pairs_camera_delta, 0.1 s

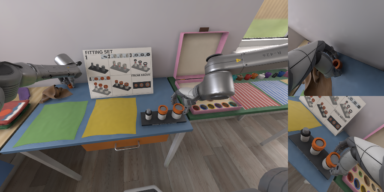R 180 58 546, 0 74 67, -37 -63 68, 60, tips 12 13 134, 26 89 135, 7 89 136, -11 44 71. L -546 -83 794, 0 74 67, 91 28 -32, 43, tips 14 -21 134, 26 -80 135, 7 -80 135, -11 -44 71. Base. Head -8 42. Camera 1249, 0 -74 -67

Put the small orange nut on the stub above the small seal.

R: position x=+0 y=+0 z=+0 thumb thumb_x=+0 thumb_y=+0 thumb_z=+1 index index_x=+0 index_y=+0 index_z=+0 middle middle_x=+0 middle_y=+0 middle_z=+0 ring ring_x=+0 ring_y=-1 ring_z=+0 | L: position x=+0 y=+0 z=+0 grip=-19 thumb thumb_x=+2 thumb_y=-11 thumb_z=+0 index index_x=+0 index_y=+11 index_z=+0 middle middle_x=+0 middle_y=+11 middle_z=+0 ring ring_x=+0 ring_y=+0 ring_z=+0 | base forward=+0 left=+0 turn_left=+0.0 | head pan=+0.1 tilt=-0.1
